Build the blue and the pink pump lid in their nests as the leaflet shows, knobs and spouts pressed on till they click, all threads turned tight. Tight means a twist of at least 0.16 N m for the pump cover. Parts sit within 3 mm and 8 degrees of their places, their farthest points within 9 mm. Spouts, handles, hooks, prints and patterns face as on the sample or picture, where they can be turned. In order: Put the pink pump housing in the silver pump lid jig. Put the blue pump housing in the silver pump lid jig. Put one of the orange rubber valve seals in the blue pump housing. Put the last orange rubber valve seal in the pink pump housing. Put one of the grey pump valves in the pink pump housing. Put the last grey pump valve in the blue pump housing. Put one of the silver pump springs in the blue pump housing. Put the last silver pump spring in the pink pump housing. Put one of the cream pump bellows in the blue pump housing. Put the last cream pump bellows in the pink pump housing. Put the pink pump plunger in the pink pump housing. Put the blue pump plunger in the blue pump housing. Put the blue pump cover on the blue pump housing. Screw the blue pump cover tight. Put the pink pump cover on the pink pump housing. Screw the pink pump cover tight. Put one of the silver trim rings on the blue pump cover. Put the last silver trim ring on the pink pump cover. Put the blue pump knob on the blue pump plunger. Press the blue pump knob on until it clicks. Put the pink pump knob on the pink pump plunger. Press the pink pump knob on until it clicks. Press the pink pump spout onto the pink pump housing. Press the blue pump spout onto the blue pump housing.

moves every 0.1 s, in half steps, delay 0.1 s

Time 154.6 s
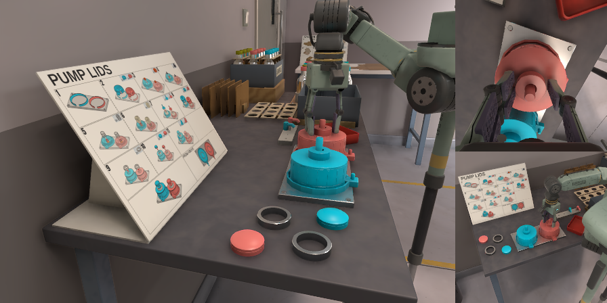C520 R557553438500600500600500500053e596496520

hold
R500500500500484500500
R500500500500454500500
R498500500500422500500
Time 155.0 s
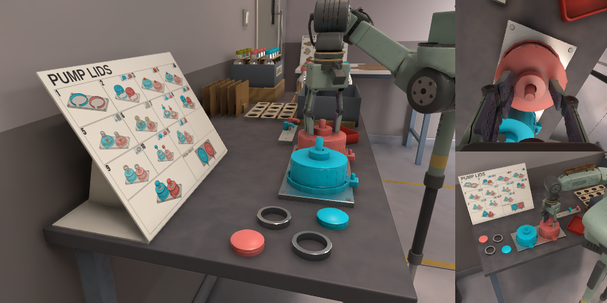C520 R557553438500600500600500508053e595496520

R498500500500398500500
R500500498500388500500
R500500500500384500500e476538500
R500500500500386500500e494508499
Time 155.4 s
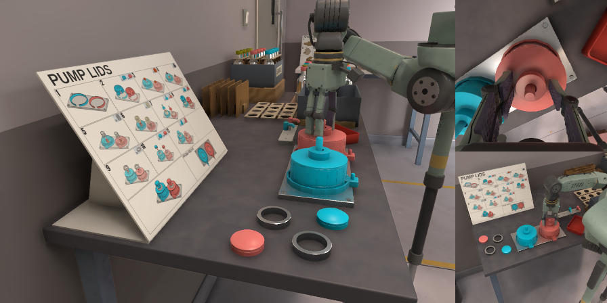C520 R557553438500600500569500572053e588509521

R500500500500384500500e502496500
R500500500500384500500e502496500
R500500500500384500500e498500498
R500500500500384500500e496504498
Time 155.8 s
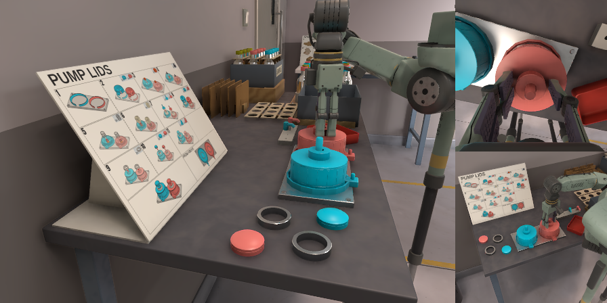C520 R557553438500600500494500600053e587510521

R500500500500384500500e500500500
R500500500500382500500e504492500
R500500500500384502500e498504500
R500500500500386500500e496506500
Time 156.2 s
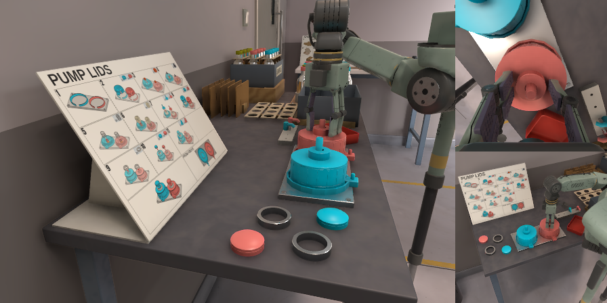C520 R557553438500600500422500563053e587510521

R500500500500382500500e502498502
R500500500500382500500e504492500
R500500500500384500500e498502500
R500500500500386500500e498502500
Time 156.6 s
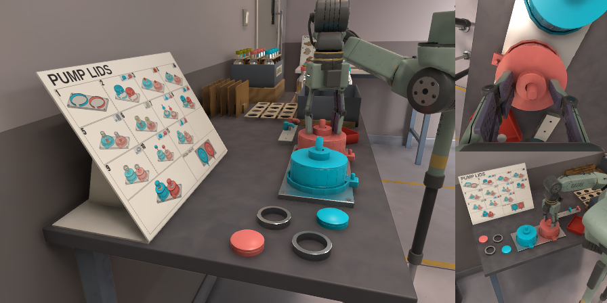C520 R557553438500600500401500485053e587510521

R500500500500384500500e500500500
R500500500500382500500e500500500
R500500500500382500500e502498500
R500500500500382500500e504492500
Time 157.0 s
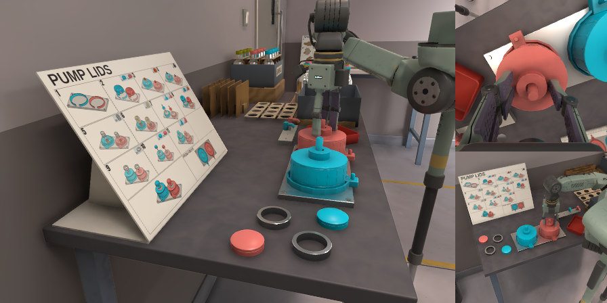C520 R557553438500600500445500417053e587510521

R500500500500384500500e498504500
R500500500500384500500e498506502
R500500500500386500500e502498500
R500500500500392500500e498504500
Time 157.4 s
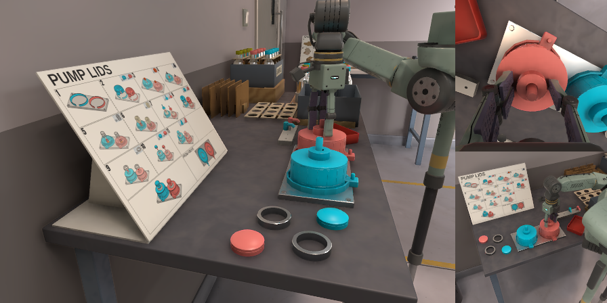C520 R557553438500600500524500403053e586511521

R500500500500406500500e486526501
R500500500500430500500
R500502500500468500500
hold
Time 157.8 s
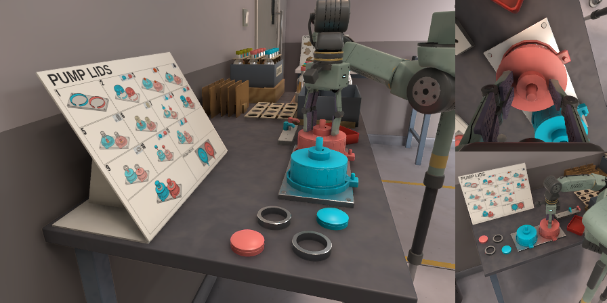C520 R557553438500600500574500433053e584514521

R500500500
R500500500500500500486
hold
hold
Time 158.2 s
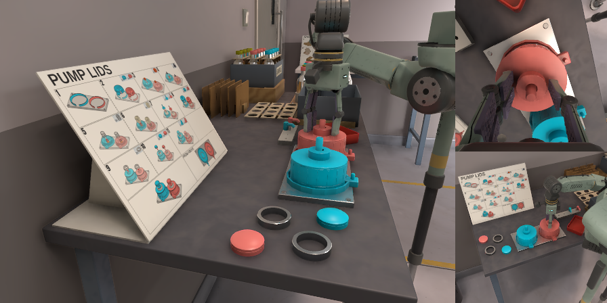C520 R557553438500600500575500434050e584515521

hold
hold
hold
R500500500500518500500
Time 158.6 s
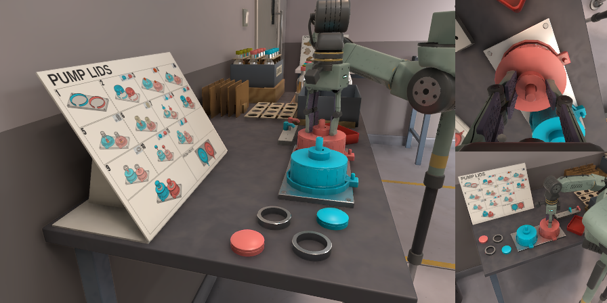C520 R557553438500600500575500433042e584515521

R500500500500548500500e518468500
R500500500500578500500
R500500500500600500500e536438498
R500500500500610500500e542430496
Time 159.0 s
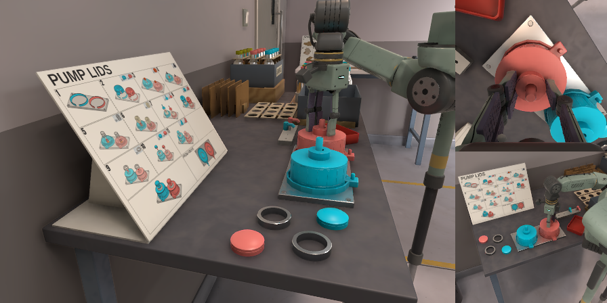C520 R557553438500600500543500410042e587510521

R500500500500616500500e528454495
R500500500500616500500e510484497
R500500500500616500500e502496500
R500500500500618500500e500500500
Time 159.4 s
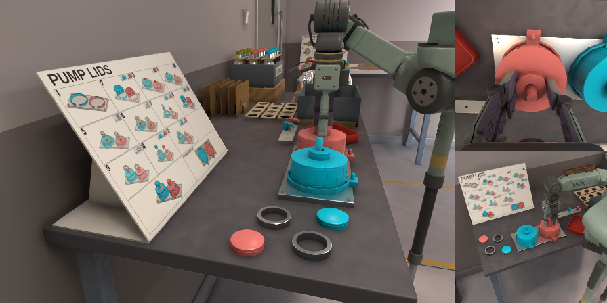C520 R557553438500600500463500407042e592501521

R500500500500616500500e502496500
R500500500500618500500e504492498
R500500500500616500500e502496500
R500500500500616500500e496506500
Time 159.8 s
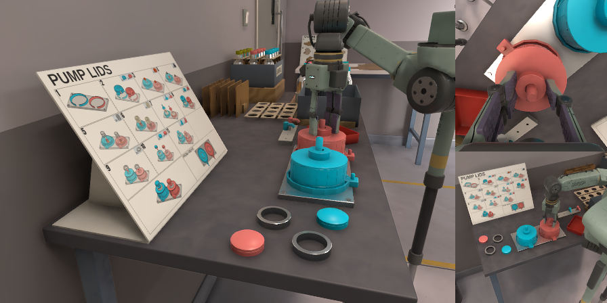C520 R557554438500600500407500464042e593500521

R500500500500616500500e496506500
R500500500500616500500e500500500
R500500500500618500500e500500500
R500500500500618500500e496506500
